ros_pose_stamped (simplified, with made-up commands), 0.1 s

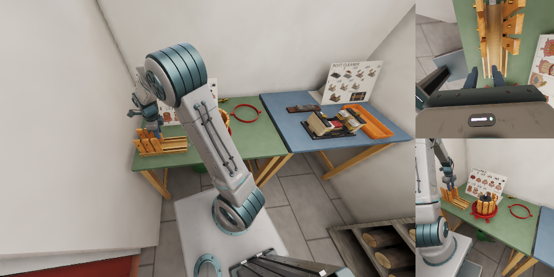R 517 225 189, -1 1 -100, 98 -20 -1, 32. Base. Camera -6 126 763, 57 -19 -80, -32 -95 0
pose: {position: {x: 0.5171, y: 0.2251, z: 0.1886}, orientation: {x: -0.776, y: -0.631, z: 0.000, w: 0.004}}
gripper: {position: 0.0319}
base: {forward: 0.0000, left: 0.0000, turn_left: 0.000}

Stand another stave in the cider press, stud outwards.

pose: {position: {x: 0.5246, y: 0.2596, z: 0.1809}, orientation: {x: -0.776, y: -0.631, z: -0.001, w: 0.004}}
